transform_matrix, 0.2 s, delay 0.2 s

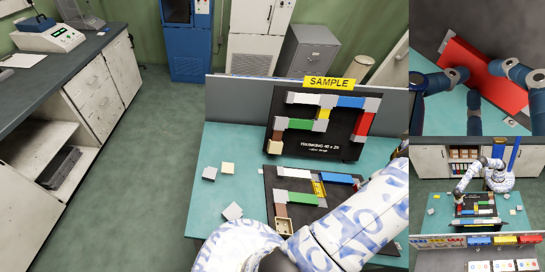R 366 -438 913, -24 -2 -97, 97 5 -24, 29, tips 0 -18 144, 24 9 146, -23 9 146. Base. Camera 17 160 1598, 65 8 -76, 12 -99 0
matrix: -0.057 0.970 -0.236 0.366 0.998 0.053 -0.023 -0.438 -0.010 -0.237 -0.972 0.913; gripper: 0.029; thumb: 0.000 -0.018 0.144; index: 0.024 0.009 0.146; middle: -0.023 0.009 0.146
base: 0.000 0.000 0.000

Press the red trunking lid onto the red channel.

gripper: 0.013; thumb: 0.000 -0.016 0.144; index: 0.012 0.006 0.142; middle: -0.011 0.007 0.142
